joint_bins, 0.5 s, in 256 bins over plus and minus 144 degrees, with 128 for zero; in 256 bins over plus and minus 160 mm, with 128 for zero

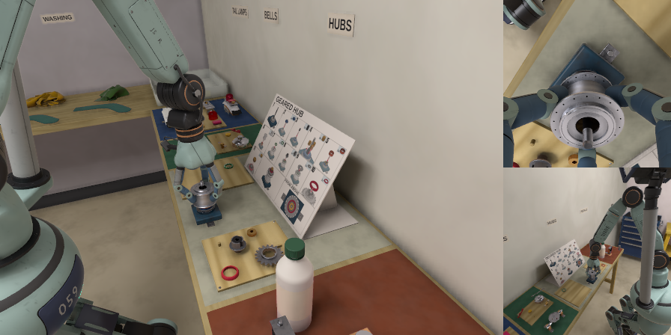R joints -36 16 130 -21 24 26, 283 215 62, 5 1 -100, 88 48 5, 38, tips 0 -28 146, 23 13 146, -23 13 146. Torso joints 146. Base. Camera 426 -438 490, -3 87 -48, 100 0 -6

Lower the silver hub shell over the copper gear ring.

128 130 128 126 126 129 42 128 128 128 128 128 128 127 127 127 128 128 128 128
